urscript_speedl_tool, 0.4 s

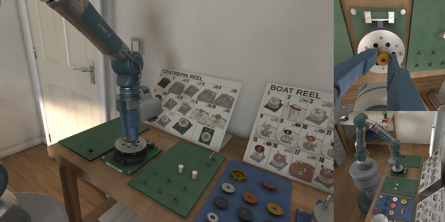R -94 340 592, 9 99 -11, 62 -14 -77, 26. Base. Camera 431, 3 37 93, 100 -7 0

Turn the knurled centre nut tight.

speedl(in_tool([-0.024, -0.009, -0.001, 0.02, -0.31, 2.17]), a=5)
rq_move(186)
set_base([0.000, 0.000, 0.000])
